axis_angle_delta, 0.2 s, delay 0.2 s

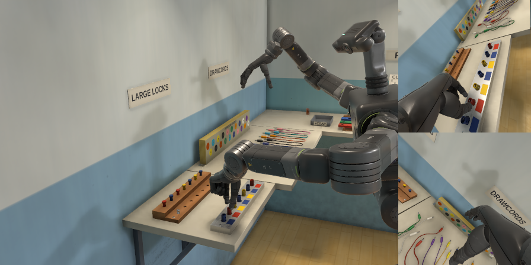R 480 -293 325, 0 0 -100, 100 0 0, 96, tips 15 -12 123, 21 106 124, 4 106 125, -13 107 122, -28 104 102. L 486 279 57, 3 -5 -100, -61 79 -5, 6, tips 15 -32 125, 15 -62 126, 6 -44 73, -10 -41 64, -22 -39 58. Base. Camera 266 1295 583, 28 -92 -28, -96 -28 -4

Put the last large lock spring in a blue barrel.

right position: 0.0 0.0 0.0; rotation: 0.97 -0.23 -0.03 0.1; thumb: 0.0 0.0 0.0
left position: 3.9 0.5 0.7; rotation: 0.92 0.38 0.06 0.6; gripper: 0.6; thumb: 0.0 0.0 0.0; index: 0.0 -0.1 0.0; middle: 0.0 0.1 0.2; ring: 0.0 0.0 0.1; little: 0.1 0.0 0.1
base: 0.0 0.0 0.0
